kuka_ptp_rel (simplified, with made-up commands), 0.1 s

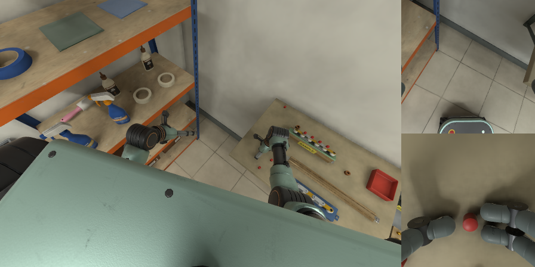R joints 18 -2 58 -2 -76 26, 498 -222 860, 0 0 -100, 91 -42 0, 22, tips 0 -20 130, 12 19 131, -12 19 131. L joints -28 4 138 12 -72 96, 393 205 1095, 60 -17 -78, -2 -98 20, 126, tips 0 75 145, 12 -74 147, -12 -74 147. Torso joints 945. Base. Camera 113 19 1687, 44 13 -89, 29 -96 0

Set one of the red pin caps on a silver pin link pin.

R: PTP_REL {A1 0.02, A2 0.02, A3 -0.07, A4 0.02, A5 0.05, A6 -0.01}
R: GRIP(20.3)
R: SET_thumb({thumb_x 0.0, thumb_y 2.8, thumb_z 0.0})
R: SET_index({index_x 0.0, index_y -2.9, index_z 0.1})
R: SET_middle({middle_x 0.0, middle_y -2.0, middle_z 0.1})
